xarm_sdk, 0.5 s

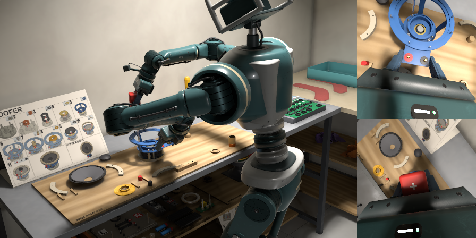R 540 5 233, 35 35 -87, 71 -71 0, 42. L 387 13 93, 60 -22 -77, -34 -94 0, 63. Base. Camera -466 1262 776, 50 -79 -36, -86 -51 -6
right.set_servo_cartesian([539.5, 4.5, 233.0, 180.0, -29.3, 44.9])
right.set_gripper_position(323)
left.set_servo_cartesian([387.4, 13.2, 93.4, 180.0, -39.9, -20.0])
left.set_gripper_position(490)
base.move(0.0, 0.0, 0.0)

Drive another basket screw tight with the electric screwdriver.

right.set_servo_cartesian([538.1, 4.6, 212.4, 180.1, -29.1, 44.9])
right.set_gripper_position(246)
left.set_servo_cartesian([387.6, 13.2, 93.6, 179.9, -39.9, -20.0])
left.set_gripper_position(414)
base.move(0.0, 0.2, 0.0)
